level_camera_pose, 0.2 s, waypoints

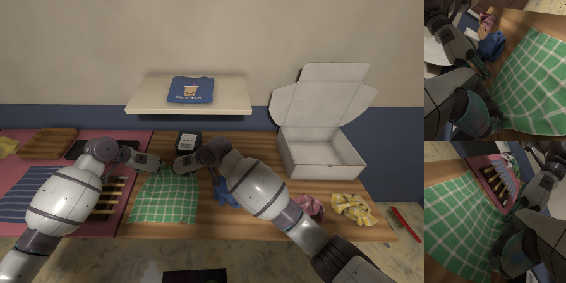R -103 656 507, 0 90 43, -100 0 0, 0, tips 20 50 153, 30 64 154, 6 63 154. L -246 653 516, -1 90 44, -100 -1 -1, 0, tips 21 -44 154, 30 -61 154, 6 -60 154. Base. Head 0 43. Camera 1504, 0 68 73, 100 0 0
R474664377500590543400500500000t500500500i500500500m500500500 L439663379499590544400499499000t500500500i500500500m500500500 B500500500 E500500

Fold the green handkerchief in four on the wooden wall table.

Rt502501499i499499500 L439664379499590544400499499000t502482494i499511496m500503498 E499500
